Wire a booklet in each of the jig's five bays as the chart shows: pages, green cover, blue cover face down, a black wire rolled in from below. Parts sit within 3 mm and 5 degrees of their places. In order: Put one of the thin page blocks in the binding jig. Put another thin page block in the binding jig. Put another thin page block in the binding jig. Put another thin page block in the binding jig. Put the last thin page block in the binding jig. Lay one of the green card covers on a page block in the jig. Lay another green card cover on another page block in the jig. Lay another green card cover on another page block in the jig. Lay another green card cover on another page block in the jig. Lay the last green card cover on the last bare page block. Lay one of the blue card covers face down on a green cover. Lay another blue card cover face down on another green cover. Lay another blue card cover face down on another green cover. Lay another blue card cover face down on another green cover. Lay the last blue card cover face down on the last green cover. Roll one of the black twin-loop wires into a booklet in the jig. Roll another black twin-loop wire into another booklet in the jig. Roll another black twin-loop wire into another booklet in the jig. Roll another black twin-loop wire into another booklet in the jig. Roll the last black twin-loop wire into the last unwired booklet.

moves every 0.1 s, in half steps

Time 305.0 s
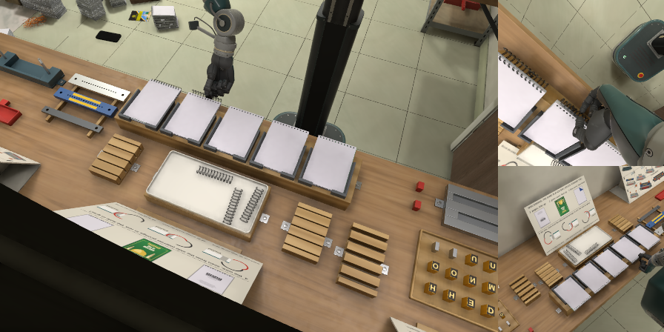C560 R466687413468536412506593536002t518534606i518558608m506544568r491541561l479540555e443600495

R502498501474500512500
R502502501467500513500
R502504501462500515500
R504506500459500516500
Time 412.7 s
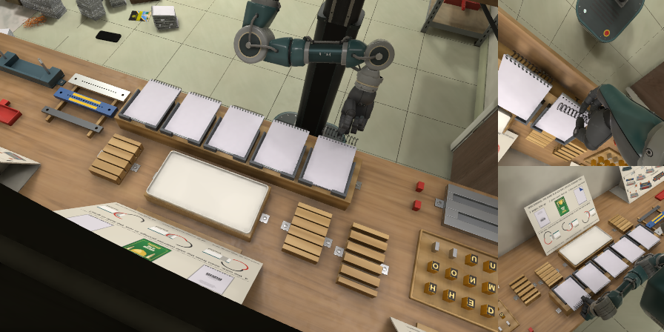C560 R560680374464534413514594532002t517533607i519557608m507544568r490541561l479540555e503651431

R509524518495500487500
R511534519496500485500
R507538514500500487500
R504534506502500492500
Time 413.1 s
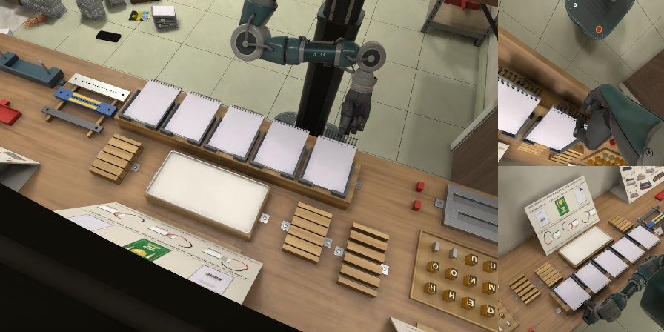C560 R562687377467536413523593530002t517533607i519557608m507544568r490541561l479540555e500653436

R499522497502500496500
R498510490
R498502486
R498500490
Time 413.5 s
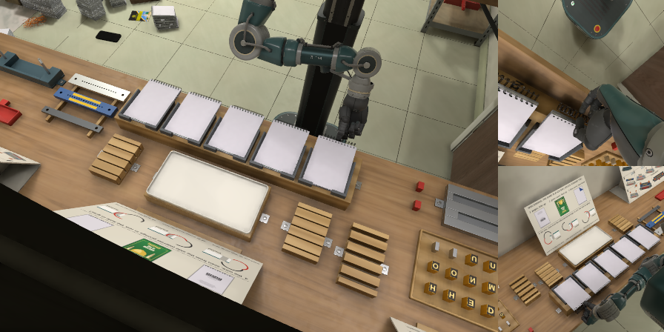C560 R561690375468537413524592530002t517533607i519557608m507544568r490541561l479540555e500653436

R500498496
hold
R502500501
hold
R502500501
R502498501
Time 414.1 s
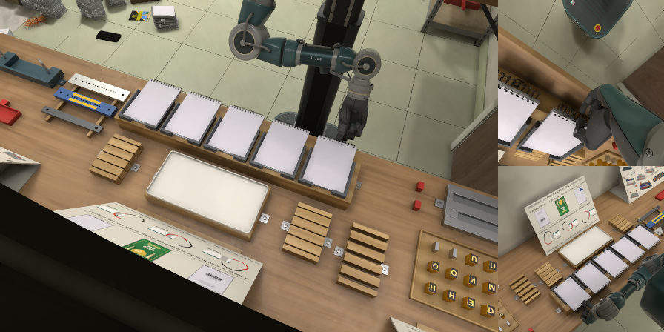C560 R561690375468537413524592530002t517533607i519557608m507544568r490541561l479540555e499653436

R502496501
R502492501
R502488501
R502490501494500504500
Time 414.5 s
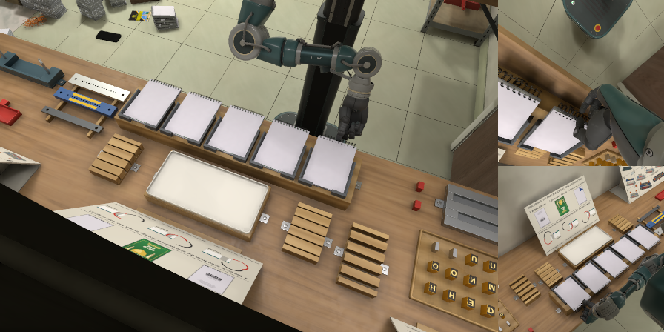C560 R561689375468537413524592530002t517533607i519557608m507544568r490541561l479540555e499653435

R502494501484500506500
R504498502473500509500
R504502502467500513500
R504506502464500514500
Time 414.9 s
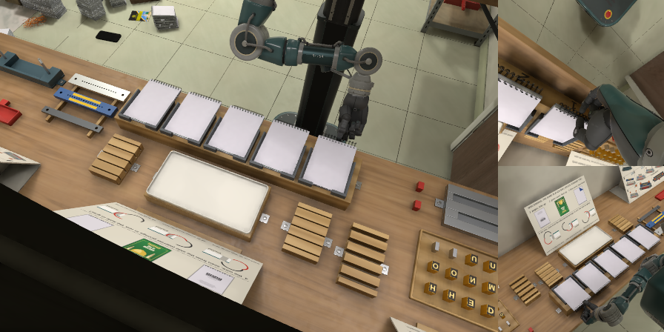C560 R561687374466519408518597514002t517533607i519557608m507544568r490541561l479540555e500653436

R502506501462500515500
R502506501462500515500
R502506501462498515500
R502504501470498512500
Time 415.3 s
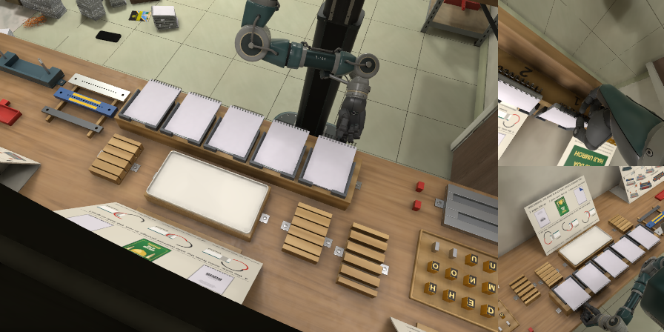C560 R561688374466489407507599486002t517533607i519557608m507544568r490541561l479540555e502654438

R502502501479500508500
R502502501488500506500
R502502501496500503500
R502500501
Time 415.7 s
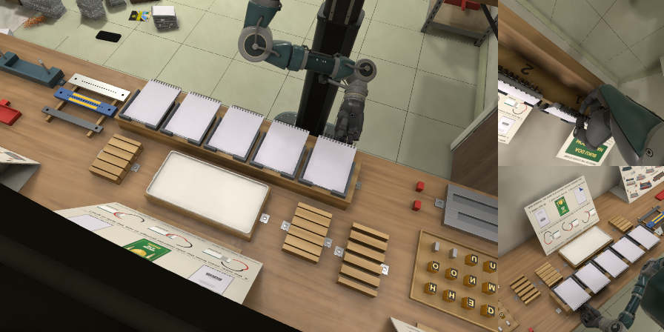C560 R561688374467478408502597476002t517533607i519557608m507544568r490541561l479540555e504655438

hold
Rt500501499i500497498
Ri500499500
R502498501501500503500t500499500i500501500
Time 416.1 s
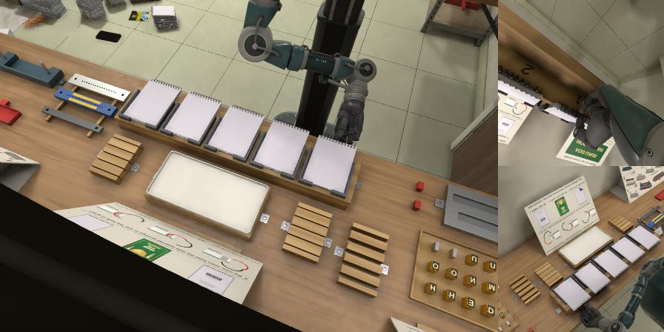C560 R561688374467478408502597476002t517533607i519557608m507544568r490541561l479540555e504655438

R502496501504498506500t500498500i500502500
R502494501505496509500t500497500i500502500
R502492501504496511500t500497500i500503500
R500492500505494509500t500495500i499507500m500500501r500500501l500500501
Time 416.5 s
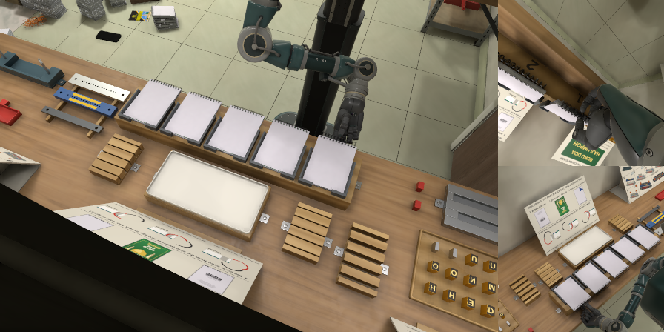C560 R561686374471479407497598479007t517530607i519560608m507544568r490541561l479540555e503654437

R498494499504486506500i498510499m500500503r500500502l500500502
R497496496505476504500i498509499m500500504e459480485
R496498494504468502500i499505499m499500504r500500502l500500502
R493500492504466502500t501501499i500499500r500500502l500500502
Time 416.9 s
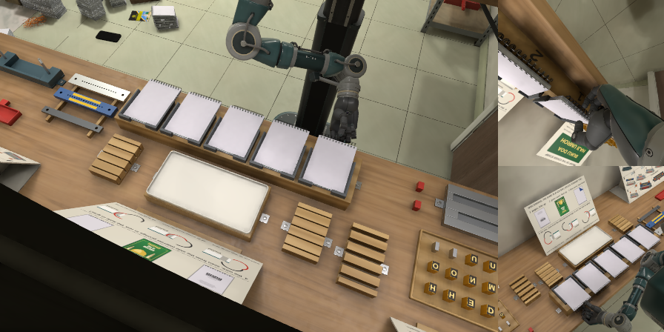C560 R560686373490481402498598481015t517526607i517569607m506544573r490541563l478540557e495651434

R494500495504470502500m500500502
R497500496503478499500m500500501r500500502
R501502498504488500500r500499501l500500501
R503502499511498501500r500499501
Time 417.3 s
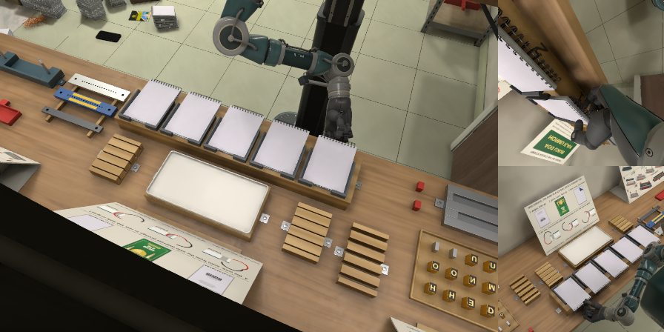C560 R560686372503484401500599484013t517528606i517567608m506544574r490541565l478540558e487646433

R504504497517502501500
R505506498524504500500l501499501
R512506499529514500500
R519506498529526500500
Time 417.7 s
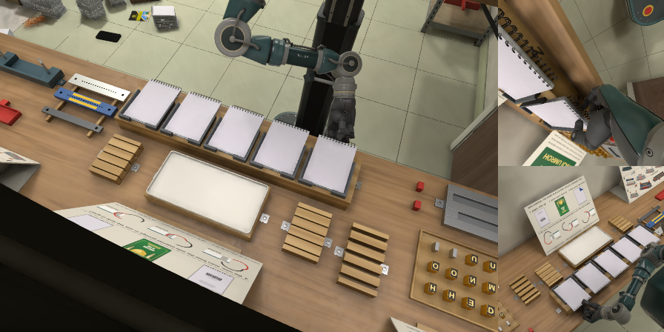C560 R561688371495503400500600503013t517528606i517567608m506544574r490540566l479539560e489646431

R530504497522540500500
R537500493514552498500e605530488
R539498488505560498500e619528493
R535498483497558501500e622530514
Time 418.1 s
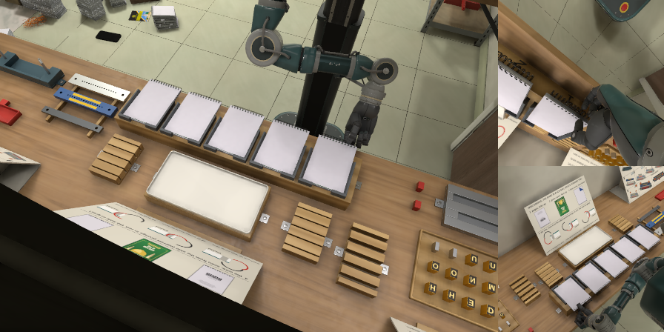C560 R567689369458512410505599511013t517528606i517567608m506544574r490540566l479539560e510652429

R525496485489542504500e596524526
R512492488482524509500e564516524
R502492492479510512500e536512522
R499492497481502513500e521510521
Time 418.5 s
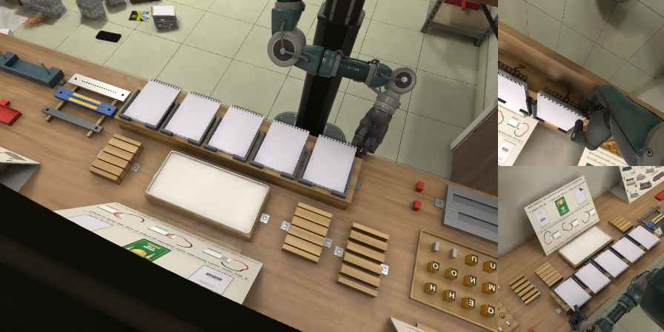C560 R568687367443498418499600499013t517528606i517567608m506544574r490540566l479539560e525656434

R501492498487500509500e512508517
R500496496491500505500e507506512
R500498496
R499498497
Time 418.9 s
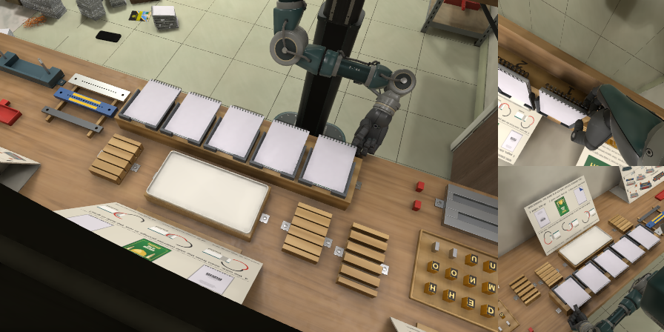C560 R568686366443492418495600493013t517528606i517567608m506544574r490540566l479539560e527657437

R498500499503498499500
R498502499506498496500
R498504499512500493500
R500506500519500489500
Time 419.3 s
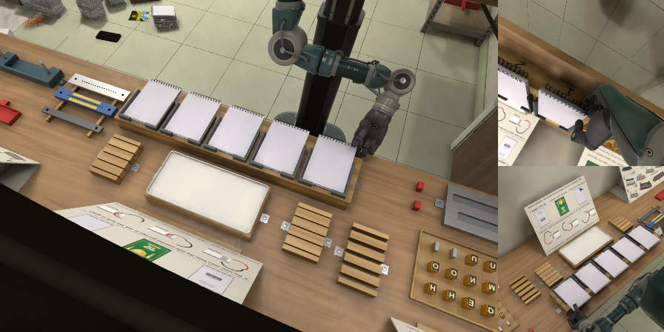C560 R568687366443500418499600500013t517528606i517567608m506544574r490540566l479539560e526657437

R502508505519500487500
R505506513520500485500
R508502524526500483500e493500501
R509498531528498483500e484494488
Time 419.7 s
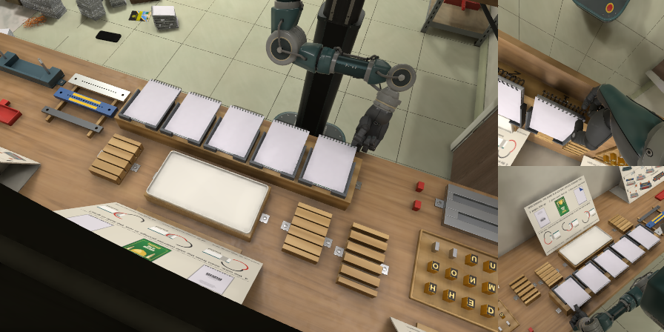C560 R569689369445521419511598518013t517528606i517567608m506544574r490540566l479539560e525657438

R500488527538496476500e465486470
R489480519549492472500e451476454
R480472508555488469500e440466445
R473470500558484468500e435456442
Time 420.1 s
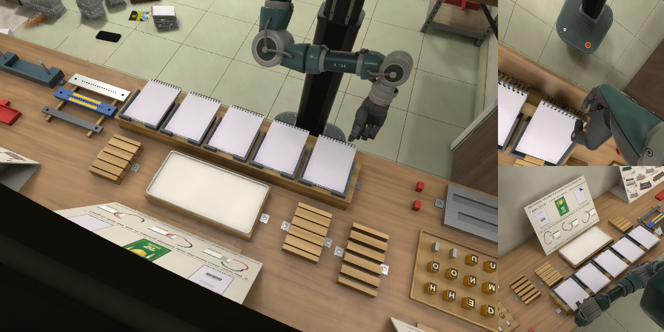C560 R567686373459559430528581552013t517528606i517567608m506544574r490540566l479539560e515653429

R467476495556484471500e432448443
R464486492554484475500e437444446
R468494489548486479500e447446453
R473502487539490483500e461452461
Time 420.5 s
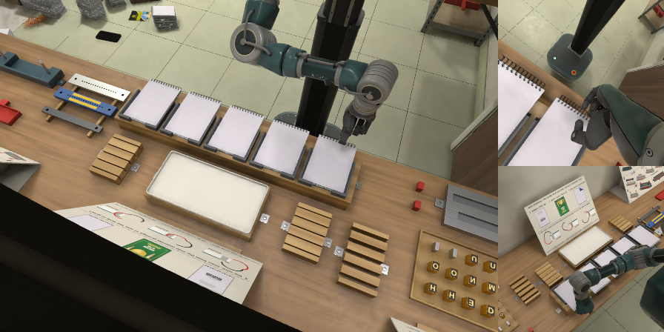C560 R561684372480586454533550580013t517528606i517567608m506544574r490540566l479539560e502642418

R485506490525496490500e477466474
R494506495512500494500e489482486
R500504500504500500500e496492494
hold
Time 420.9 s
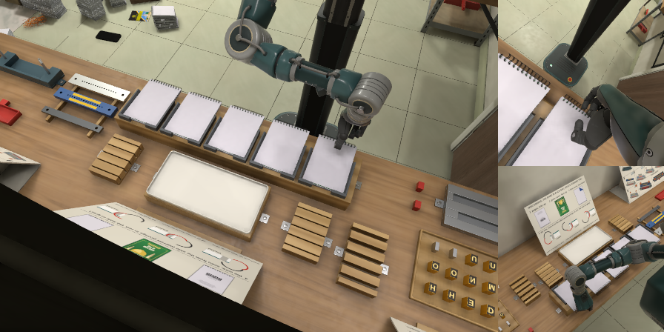C560 R559685371483591462533542584013t517528606i517567608m506544574r490540566l479539560e499637414

hold
hold
R502494501498502499500
R503488504e487488494
R505478513494502499500e479478488
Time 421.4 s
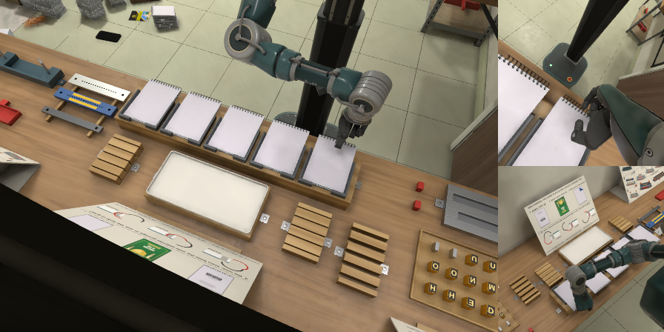C560 R559684371483591461534542584013t517528606i517567608m506544574r490540566l479539560e498636414

R508466524488502501500t500496500i500503500e475474488
R517460544481502507500t499491502i499508500e483484494
R523458558473500509500t498490502i499509500e492482489
R527458564467500513500t498493500i499507500e499474479
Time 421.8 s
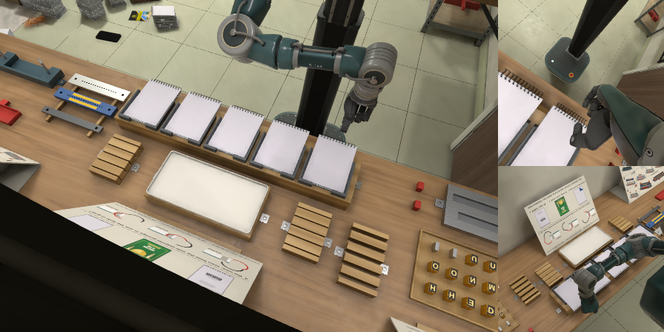C560 R562677378480585452534552578021t517522607i517572608m506544574r490540566l479539560e494631412

R527460564467500513500t499497499e513478477
R524466556471500510500t500499499e523480475
R520472545476500508500e525474472
R514480531485502508500e522472473
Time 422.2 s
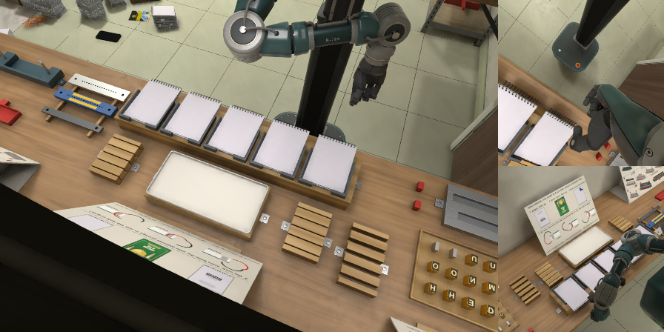C560 R567667391473568432527573562028t516517606i516577608m506544574r490540566l479539560e498626406

R508488520491502505500e516478481
hold
R503498504
hold
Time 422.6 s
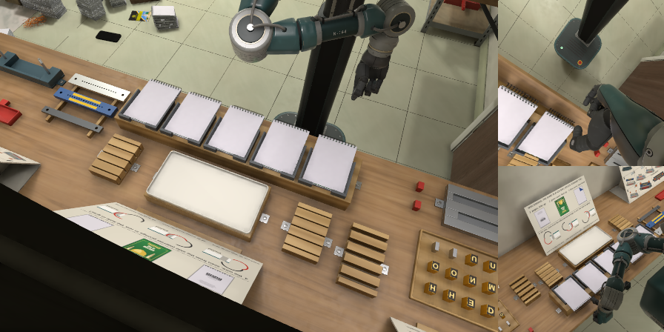C560 R568666393471565429526576559028t516517606i516577608m506544574r490540566l479539560e500623404

hold
hold
hold
hold
